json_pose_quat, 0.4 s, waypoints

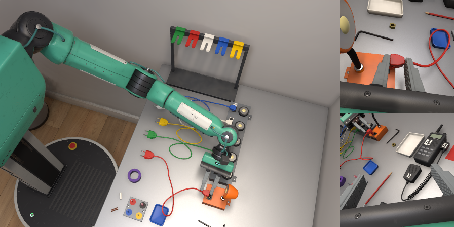R 611 -287 165, 45 76 -47, 74 -61 -27, 110. L 720 120 73, -3 -83 -55, -100 1 4, 24. Camera 736 -194 1257, -19 41 -89, 92 39 -2
{"right": {"position": [0.611, -0.287, 0.165], "rotation": [0.319, -0.802, -0.304, -0.403], "gripper": 0.110}, "left": {"position": [0.720, 0.120, 0.073], "rotation": [0.347, 0.627, -0.619, 0.322], "gripper": 0.024}}

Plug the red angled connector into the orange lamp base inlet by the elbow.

{"right": {"position": [0.611, -0.287, 0.166], "rotation": [0.319, -0.802, -0.304, -0.404]}, "left": {"position": [0.730, 0.120, 0.067], "rotation": [0.346, 0.627, -0.619, 0.322], "gripper": 0.000}}
